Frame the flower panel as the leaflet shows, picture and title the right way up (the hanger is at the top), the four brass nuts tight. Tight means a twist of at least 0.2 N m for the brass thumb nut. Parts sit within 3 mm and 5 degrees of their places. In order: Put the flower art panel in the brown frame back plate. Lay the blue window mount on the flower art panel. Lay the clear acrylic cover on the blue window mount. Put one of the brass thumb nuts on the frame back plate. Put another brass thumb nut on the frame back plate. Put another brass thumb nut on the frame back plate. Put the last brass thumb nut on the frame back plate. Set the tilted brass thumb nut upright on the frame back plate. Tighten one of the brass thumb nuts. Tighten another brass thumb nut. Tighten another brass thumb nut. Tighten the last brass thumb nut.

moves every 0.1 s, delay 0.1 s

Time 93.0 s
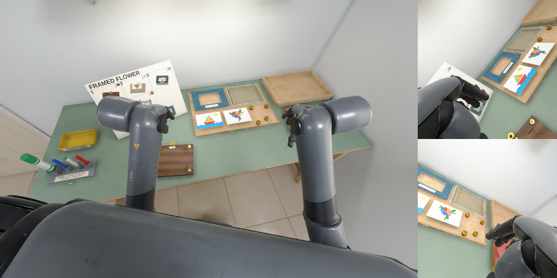C558 R570612329500600500518500598096t517487622i529606624m506607625r482607621e573619236 L461614331500600500482500402096t517513622i529394623m506393625r482393621e449622240 E510558

hold
E490500
E467499
E442498
E429497
E439498
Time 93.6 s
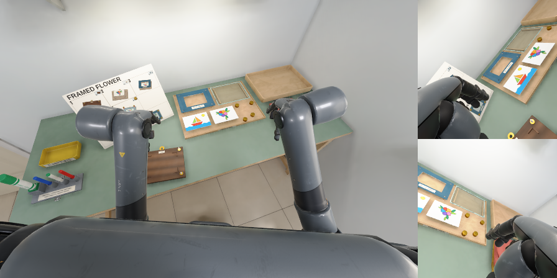C558 R554612339500600500503500600096t517487622i529606624m506607625r482607621e572620247 L446614324500600500497500400096t517513622i529394623m506393625r482393621e448622233 E501557

hold
hold
hold
hold
hold
hold
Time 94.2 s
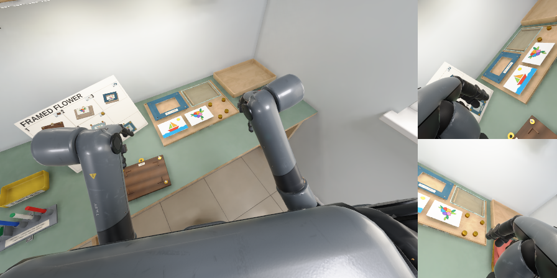C558 R535613346500600500486500599096t517487622i529606624m506607625r482607621e568620259 L431614314500600500514500401096t517513622i529394623m506393625r482393621e448622224 E491557

hold
R500501500 L500501500
R500507500e500507500 L500507500e500507500
R500515500e500515500 L500515500e500515500
R500521500e500520499 L500521500e500520499
R500526500e501521496 L500525500e501520495
R500524500e501521497 L500524500e501520497
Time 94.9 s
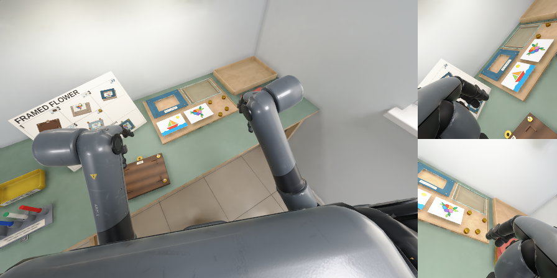C558 R535614347500600500486500599096t517487622i529606623m506607625r482607621e568619258 L431615314500600500514500401096t517513622i529394623m506393625r482393621e448621223 E491557

R500520500e500520500 L500521500e500520499
R500518500e500520501 L500519500e500520501
R500520500e500520500 L500520500e500520500
R500520500e500520500 L500520500e500520500
R500519500e500520501 L500519499e500520500
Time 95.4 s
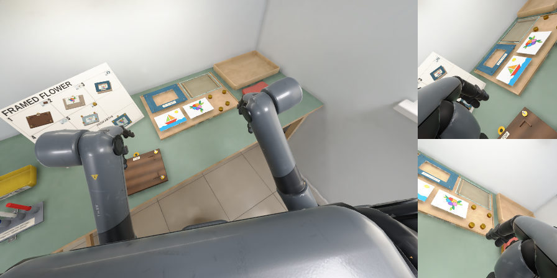C558 R535615346500600500486500599096t517487622i529606623m506607625r482607621e568619258 L431616314500600500514500401096t517513622i529394623m506393625r482393621e449621222 E491557

R500515500e499520504 L500515499e499521504
R500507500e499514505 L500508500e499515506
hold
hold
hold
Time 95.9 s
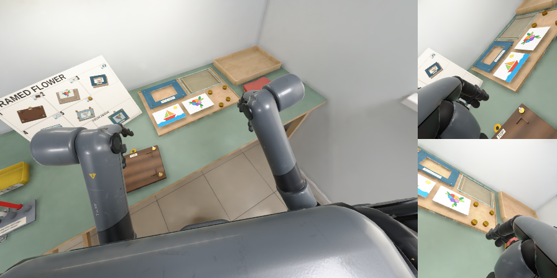C558 R535612346500600500486500599096t517487622i529606623m506607625r482607621e568620259 L431614314500600500514500401096t517513622i529394623m506393625r482393621e448622224 E491557

hold
R500501500
R502503503
R511511511500501499500e510498501
R525522523499502498500e523494503
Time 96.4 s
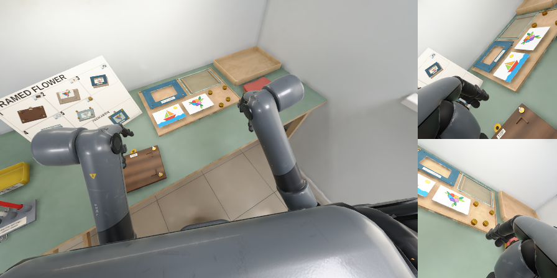C558 R536613348500600500486500599096t517487622i529606623m506607625r482607621e568620259 L431614314500600500514500401096t517513622i529394623m506393625r482393621e448622224 E491557

R544531535499504498500e534489505
R563534543500507498500e541484505
R579530544501509499500e545479505
R588520541503511501500e544475504
R587509534506511502500e539475502
